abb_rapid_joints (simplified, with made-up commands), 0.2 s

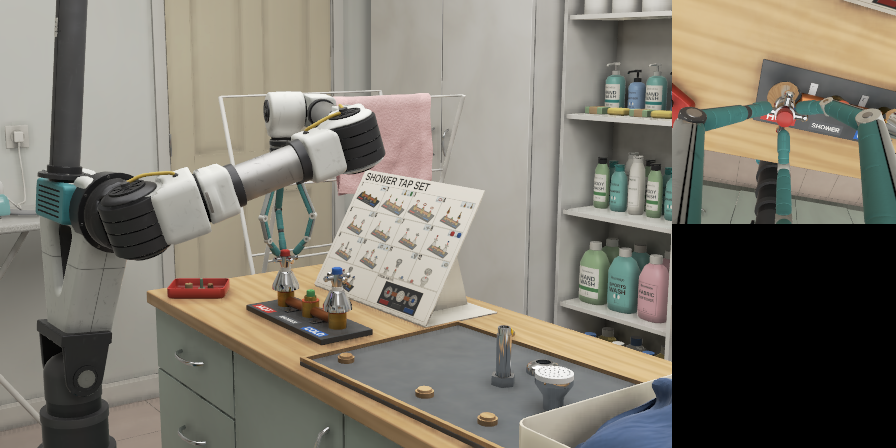R joints 114 21 -93 91 -73 94 0, 493 36 1016, 0 0 -100, -34 -94 0, 32, tips 0 -22 199, 19 11 199, -20 11 199. Torso joints 275. Base. Camera -575 -1607 1430, 58 79 -18, 81 -59 -1
MoveAbsJ [114.1,20.6,-92.6,90.9,-73.0,93.7,0.2], v10, fine, tool0;
g_MoveTo 32.3;
Set_thumb [0.0,-22.4,199.2];
Set_index [19.0,11.1,199.4];
Set_middle [-20.3,11.3,199.3];
Set_torso [274.7];
Set_base [0.0,0.0,0.0];

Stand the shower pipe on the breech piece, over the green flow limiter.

MoveAbsJ [115.1,20.4,-91.9,90.1,-72.0,94.9,-0.1], v60, fine, tool0;
g_MoveTo 32.6;
Set_thumb [0.0,-22.7,199.3];
Set_index [19.5,11.2,199.5];
Set_middle [-20.3,11.1,199.2];
